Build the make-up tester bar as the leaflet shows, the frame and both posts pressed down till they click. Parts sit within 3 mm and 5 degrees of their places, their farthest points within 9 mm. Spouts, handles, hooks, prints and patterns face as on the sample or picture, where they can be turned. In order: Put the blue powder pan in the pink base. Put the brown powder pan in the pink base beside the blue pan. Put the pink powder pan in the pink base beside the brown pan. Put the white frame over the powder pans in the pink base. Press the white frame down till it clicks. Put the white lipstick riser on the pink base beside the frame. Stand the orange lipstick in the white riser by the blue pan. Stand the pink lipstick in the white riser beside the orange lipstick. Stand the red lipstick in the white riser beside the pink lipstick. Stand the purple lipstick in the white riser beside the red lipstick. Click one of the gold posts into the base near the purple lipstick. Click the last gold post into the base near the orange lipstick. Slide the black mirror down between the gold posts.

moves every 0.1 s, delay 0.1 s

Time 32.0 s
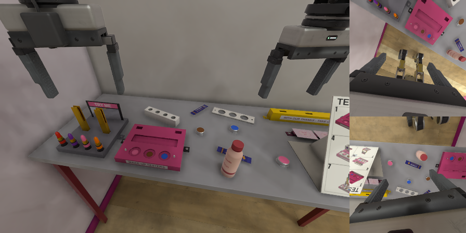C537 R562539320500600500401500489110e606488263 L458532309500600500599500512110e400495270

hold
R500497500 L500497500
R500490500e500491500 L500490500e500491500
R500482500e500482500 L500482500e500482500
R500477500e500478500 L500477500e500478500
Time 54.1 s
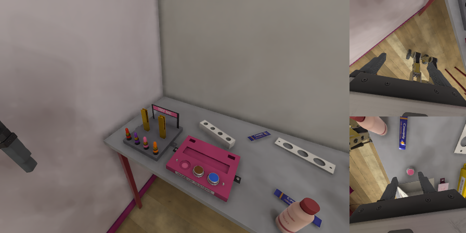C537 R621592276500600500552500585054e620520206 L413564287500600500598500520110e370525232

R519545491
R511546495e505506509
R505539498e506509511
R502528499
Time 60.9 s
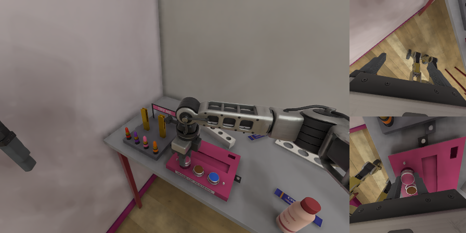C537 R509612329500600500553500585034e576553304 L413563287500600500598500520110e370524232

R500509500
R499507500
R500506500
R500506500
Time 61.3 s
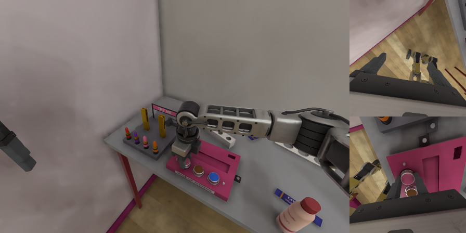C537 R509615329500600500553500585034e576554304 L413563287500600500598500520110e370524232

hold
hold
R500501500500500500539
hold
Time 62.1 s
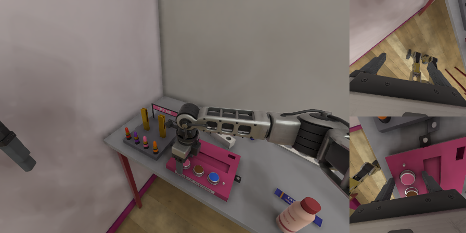C537 R509617329500600500553500585073e575555304 L413563287500600500598500520110e370524232

R504475500
R519470502500501500500
R535473505500502500500
R546484507500503500500
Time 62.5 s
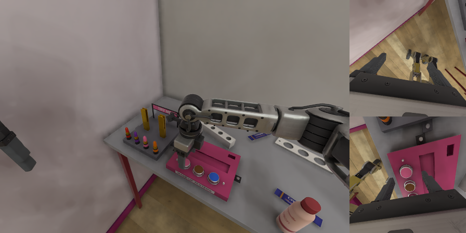C537 R515606330500600500554500584073e583549302 L413563287500600500598500520110e370524232

R551494507500504500500
R553498507499504500500
R553500507499503500500
R553501507500504500500
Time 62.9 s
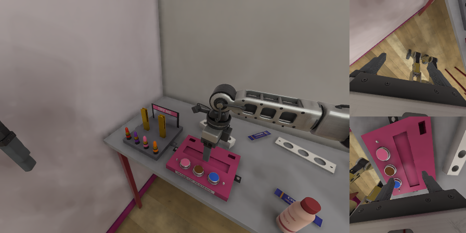C537 R537603333500600499558501581073e599546293 L413563287500600500598500520110e370524232

R553500507500504499500e528491476
R553500507500504499500
R552500507500504500500
R553501507500504500500
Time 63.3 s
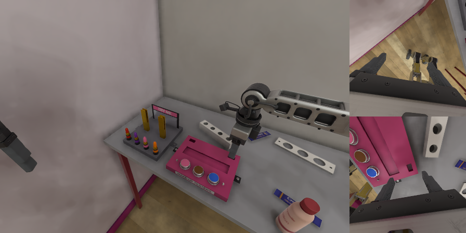C537 R560604336500600499563500578073e611544282 L413564287500600500598500520110e370525232

R553500508500503500500
R553500507500503500500
R553500507500504499500
R553500507500504499500
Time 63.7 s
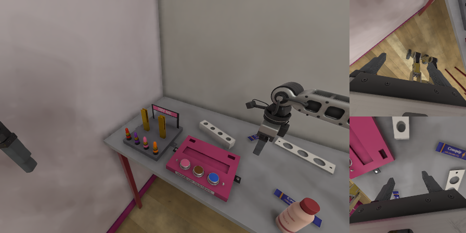C537 R584604339500600499567501574073e616542274 L413564287500600500598500520110e370525232

R552500507501504500500
R552500507501504500500
R553500508500504499500
R553501508500503499500
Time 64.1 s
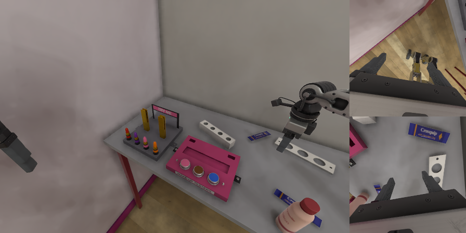C537 R607604342500600500571500570073e618542272 L413564287500600500598500520110e370525232

R551504507500503500500
R546512506500503500500
R537519505500503499500
R522521503
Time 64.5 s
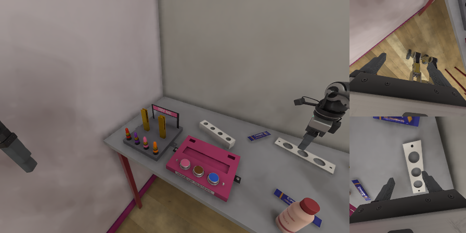C537 R629608345499600499575501566073e615544276 L413564287500600500598500520110e370525232

R509518502
R502511501
hold
hold
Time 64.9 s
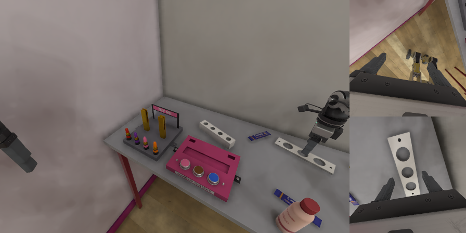C537 R633614345500600500575500566073e614546277 L413564287500600500598500520110e370525232

hold
hold
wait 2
R500511500
R501521499
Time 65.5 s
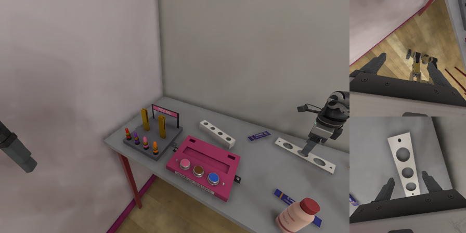C537 R633615346500600500575500566073e614547278 L413564287500600500598500520110e370525232

R500523499500501501500
R500517500
R500509500
R500503500
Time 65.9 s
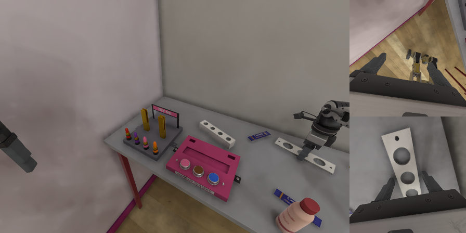C537 R633623345499600500576500565073e612550279 L413564287500600500598500520110e370525232

hold
hold
R500500500500500500460
R500500500500500500460
R500500500500500500460
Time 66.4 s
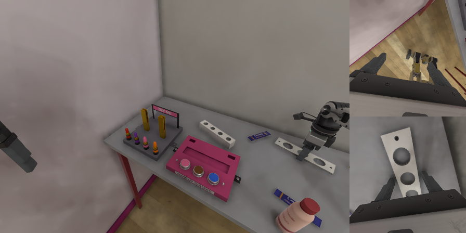C537 R633623345499600500576500565054e612550279 L413564287500600500598500520110e370525232

R500500500500500500490
R500498500500500500490
R498487500500499500490
R493476499
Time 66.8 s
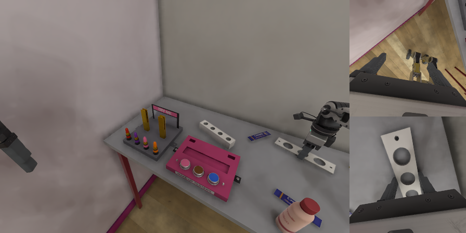C537 R633621345500600500575500566054e612549278 L413564287500600500598500520110e370525232

R477472495500498500500
R461476492500497500500e515483480
R453484490500497500500
R449491489499497501500
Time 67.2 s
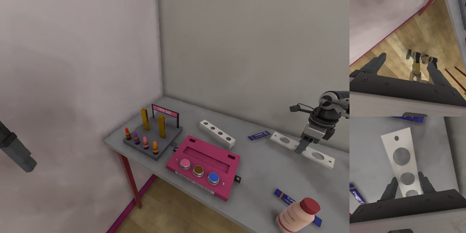C537 R618610343500600501573499568054e618542271 L413563287500600500598500520110e370525232

R447494489499496501500
R447494489500496500500
R447495489500496500500
R448495489500496501500
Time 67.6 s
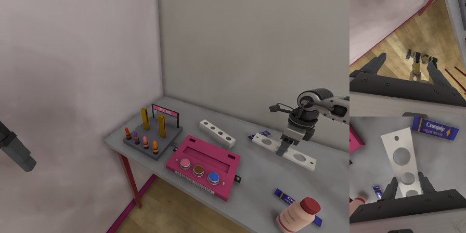C537 R595608338500600500569499573054e619542270 L413563287500600500598500520110e370525232

R448495489500496501500
R448495489500495500500
R448495490500495500500
R448495490500496501500
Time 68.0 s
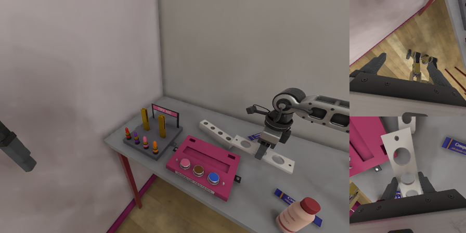C537 R572606333500600501564499577054e615543276 L413563287500600500598500520110e370525232

R448494489499496501500
R448494489499496500500
R448494490500496500500e478501525
R448495490500496500500
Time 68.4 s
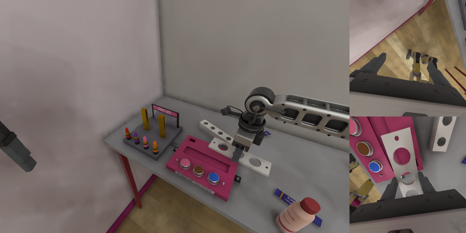C537 R549603328500600500559500581054e607545286 L413563287500600500598500520110e370525232

R448496489500496500500
R449498489500496501500
R454506490500496501500
R461515492500497500500
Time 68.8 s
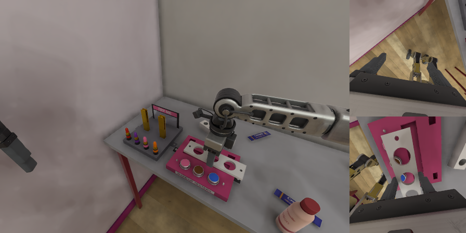C537 R527603324500600500554500584054e594548297 L413564287500600500598500520110e370525232

R476519495
R491517498
R499511500
hold
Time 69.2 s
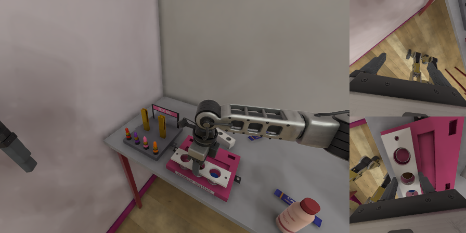C537 R520610322500600500553500585054e588552299 L413563287500600500598500520110e370525232

hold
hold
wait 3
R500504500
R500508500
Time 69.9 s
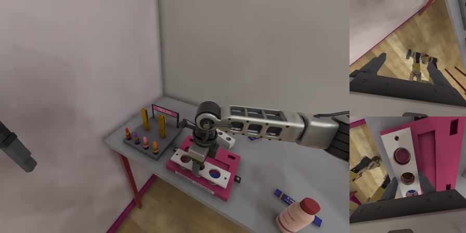C537 R520611322500600500553500585054e588552299 L413563287500600500598500520110e370525232

R500509500
R500507500
R500507500
R500507500
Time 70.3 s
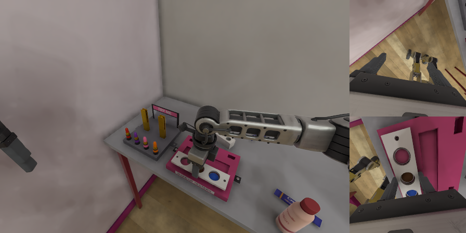C537 R520615322500600500553500585054e588554298 L413563287500600500598500520110e370525232

R500507500
R500506500
R500505500
hold
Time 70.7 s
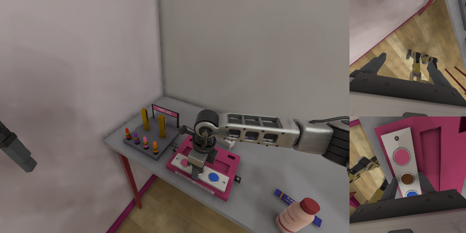C537 R520617322500600500553500585054e588555298 L413563287500600500598500520110e370525232

hold
R500506501
R500510501
R500513501
R500517500
R501518500
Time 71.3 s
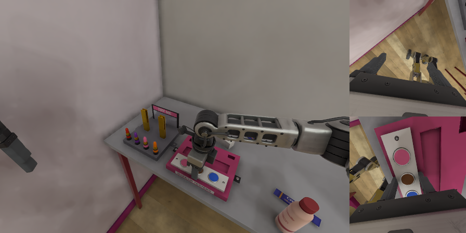C537 R520618323500600501553500585054e587556299 L413564287500600500598500520110e370525233

R501518500
R501518500500500500500
R501517500
R501512500
R501506500
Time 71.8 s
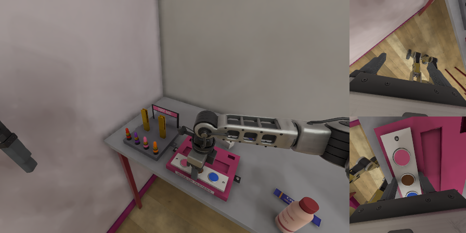C537 R520618323500600500553500585054e588556299 L413564287500600500598500520110e370525233

R501501500
R501497500
R501496501
R500496501
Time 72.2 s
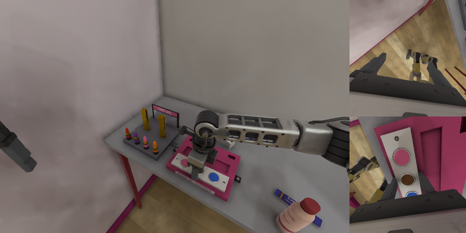C537 R520617322499600500552500585054e588555298 L413563287500600500598500520110e370525232

hold
hold
hold
hold
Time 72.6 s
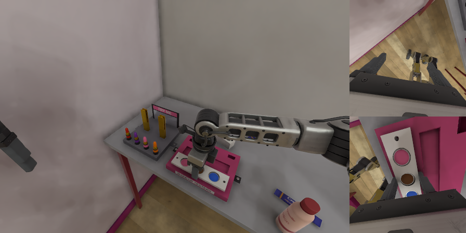C537 R520616323499600500553500585054e588555298 L413563287500600500598500520110e370525232

R500503500
R500505500
hold
hold
hold
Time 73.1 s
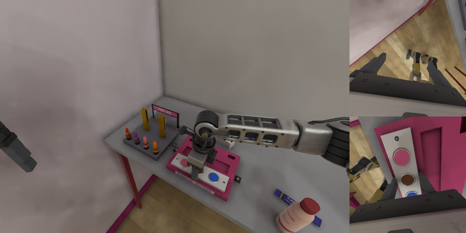C537 R520618322499600500552500585054e588556298 L413563287500600500598500520110e370525232

R500501500500500500510
R500501500500500500506
hold
hold
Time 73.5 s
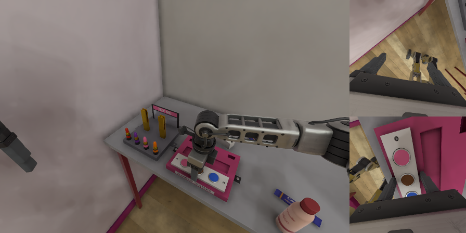C537 R520618323499600500553500585060e588556298 L413563287500600500598500520110e370525232

R500499500
R500495500
R500490500
R500489500
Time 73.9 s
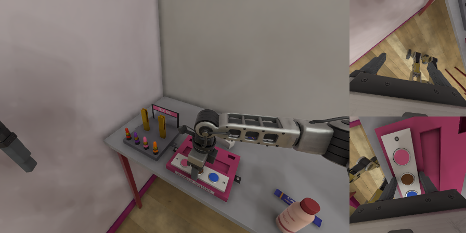C537 R520616322499600500552500585060e588555298 L413563287500600500598500520110e370525232

R501491500500500499500
hold
hold
R499500500
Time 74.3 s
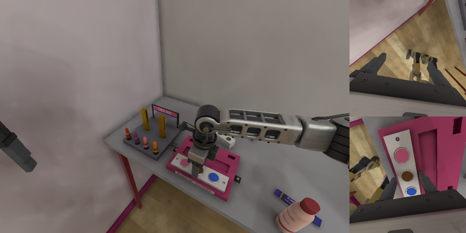C537 R520613322500600500552500585060e588554298 L413563287500600500598500520110e370525232

hold
R500500500500500500480
hold
hold
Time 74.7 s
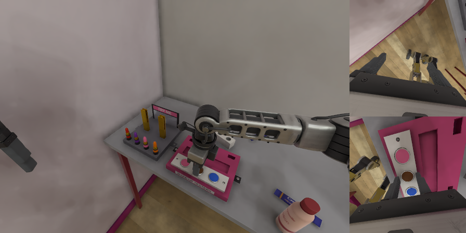C537 R520613322500600500552500585040e588554298 L413563287500600500598500520110e370525232

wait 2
R500502500
R500505500
R500506500
R500505500
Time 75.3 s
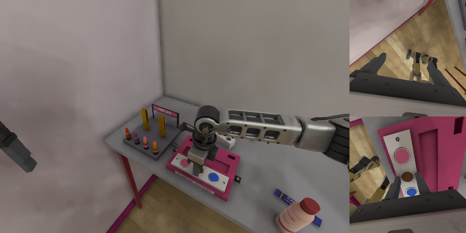C537 R520614322500600500552500585040e588554298 L413563287500600500598500520110e370525232

R500503500
hold
R500501500
hold
R500502500
R500506500
R500510500
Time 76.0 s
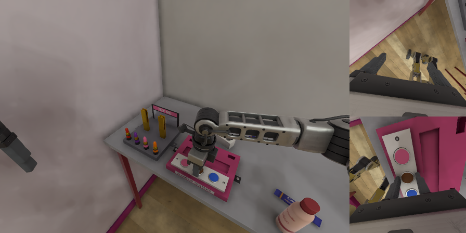C537 R520615323500600500552500585040e588555298 L413563287500600500598500520110e370525232

R500513500
R500517500
R500519500
R501520500
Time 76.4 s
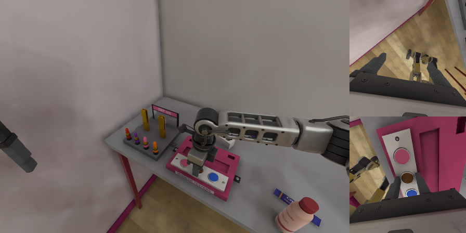C537 R520616323500600500552500585040e588555299 L413564287500600500598500520110e370525233

R501520500
R500519500
R500515500
R500510500
R500506500
R500503500
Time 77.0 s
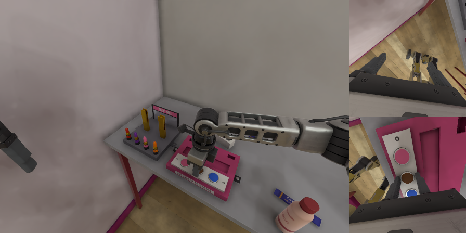C537 R520616323500600500552500585040e588555299 L413564287500600500598500520110e370525232

R500502500
R500501500
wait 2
R500501500500500500516
hold
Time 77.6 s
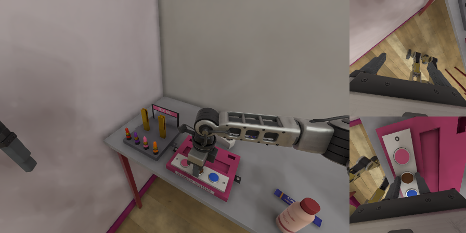C537 R520616322500600500552500585040e588555298 L413563287500600500598500520110e370525232

hold
hold
R500495500
R501483500
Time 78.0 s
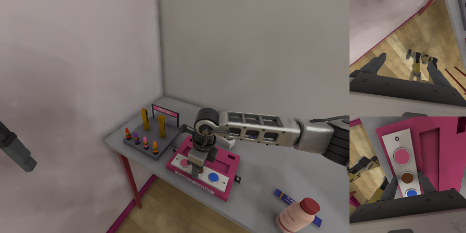C537 R520616322500600500552500585056e588555298 L413563287500600500598500520110e370525232

R507470498
R516463494e516479496
R524461492
R531463489
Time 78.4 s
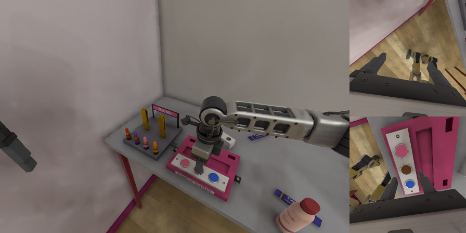C537 R525602321500600500552500585056e595547296 L413563287500600500598500520110e370525232

R535466487
R536468487
R536469487
R537469487
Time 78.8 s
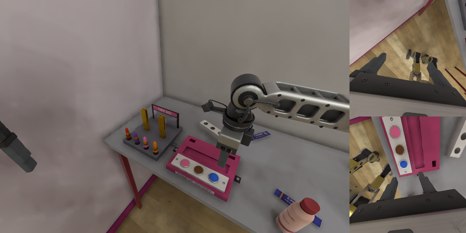C537 R540587315500600501552500585056e608540286 L413564287500600500598500520110e370525232

R537468487
R537468487
R535471487
R532473489
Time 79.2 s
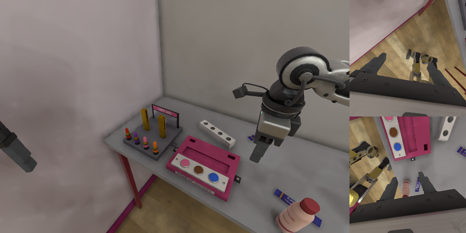C537 R557573309500600501552500585056e618534272 L413564287500600500598500520110e370525232

R526477491
R519484493
R512491496
hold
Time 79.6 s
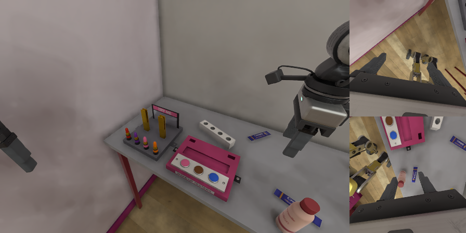C537 R567564305500600500552500585056e622532264 L413564287500600500598500520110e370525232

hold
hold
hold
B499500499
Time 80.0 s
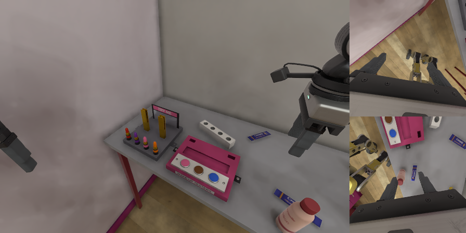C537 R567563305500600500552500585056e622532264 L413564287500600500598500520110e370525232

B491500490
B477501473
R501499498 L501499498 B463501456
R502499497 L502499498 B453502444
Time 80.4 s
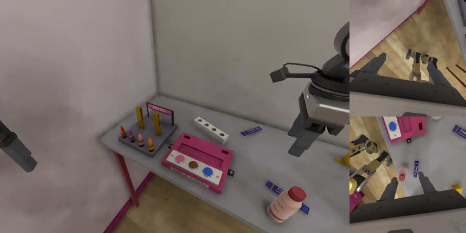C537 R567564305500600500552500585056e622532264 L414564287500600500598500520110e370525232

B449503440
L500500500 B452503442
B460502452
B473501467
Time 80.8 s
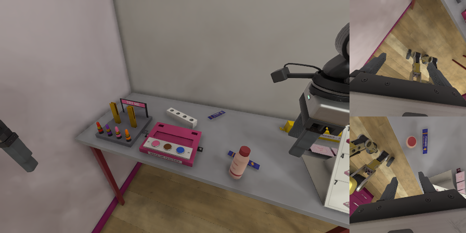C537 R568563305500600500552500585056e622532265 L414563287500600500598500520110e370525233

B489500485
L498501501 B506500490
R498501503 B521500479
R500501502 L500501502 B534499461
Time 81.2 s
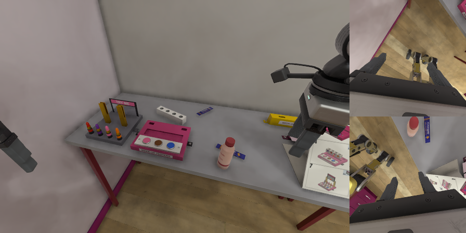C537 R567563305500600500552500585056e622532265 L413564287500600500598500520110e370525233

B545498447
L501500502 B552497438
B554497434
L501500501 B552497437
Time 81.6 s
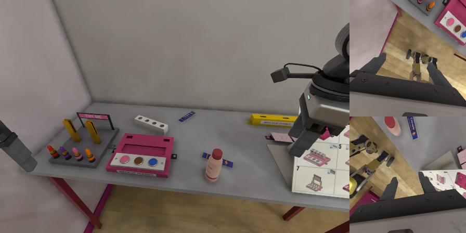C537 R568563305500600500552500585056e622532264 L414564287500600500598500520110e370525232

B545497444
B536498456
L500499498 B523499472
B509499489
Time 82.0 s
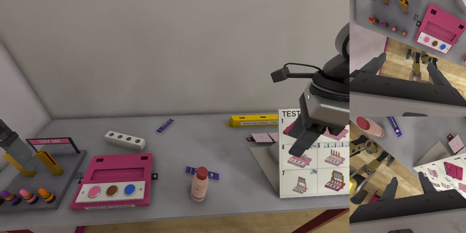C537 R568564305500600500552500585056e622532264 L414564287500600499598500520110e370524232

R499499498 L499500497
hold
hold
hold
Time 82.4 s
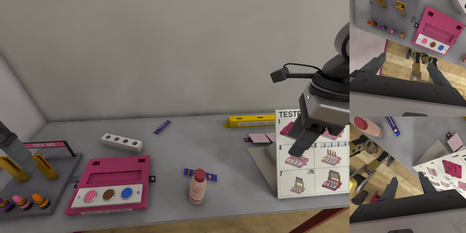C537 R567564305500600500552500585056e622532264 L414564287500600500598500520110e370525232

hold
hold
L503505509500496500460
L507510520500491500460
L511514530500487500460
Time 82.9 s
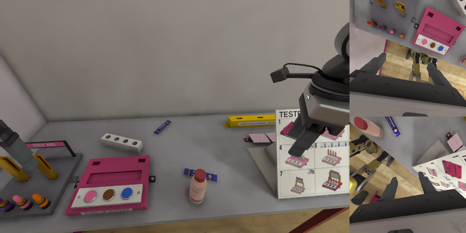C537 R567563305500600500552500585056e622532265 L415565290500600500597500524083e371524236

L514516536500485500486
L515518539500483500500
L515518540501483500500
L515518539501483500500e517494535
